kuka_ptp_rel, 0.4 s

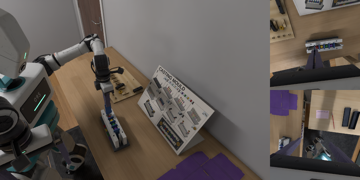R joints 144 62 -101 109 -52 115 -71, 320 -300 314, 0 0 -100, -82 -57 0, 128. L joints 107 32 -87 103 -73 98 -77, 419 113 176, 0 -1 -100, 51 -86 1, 5. Torso joints 329. Base. Camera 599 -490 822, -4 74 -67, 100 6 0

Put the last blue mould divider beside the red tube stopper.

L: PTP_REL {A1 -1.84, A2 0.56, A3 -0.87, A4 1.65, A5 -1.84, A6 -1.68, A7 0.35}
L: GRIP(0.0)
